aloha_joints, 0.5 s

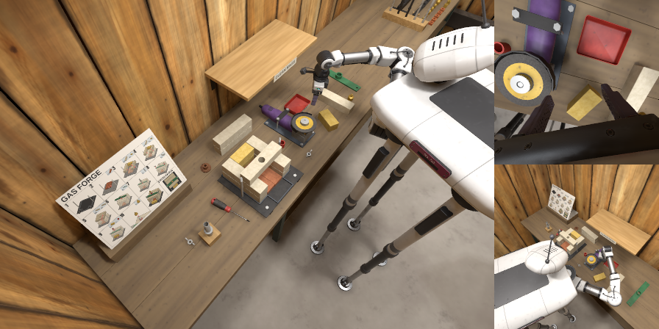R joints 58 99 -78 128 -77 91 22, 613 50 185, 3 3 -100, 75 -66 0, 80. Torso joints 653. Base. Camera -152 871 1252, 47 -26 -85, -50 -86 -1
[1.018, 1.729, -1.368, 2.230, -1.341, 1.595, 0.381, 0.72, 0.653, 0.000, 0.000, 0.000]

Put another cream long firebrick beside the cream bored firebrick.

[1.198, 1.688, -1.459, 2.087, -1.427, 1.587, 0.302, 0.72, 0.653, 0.000, 0.000, 0.000]
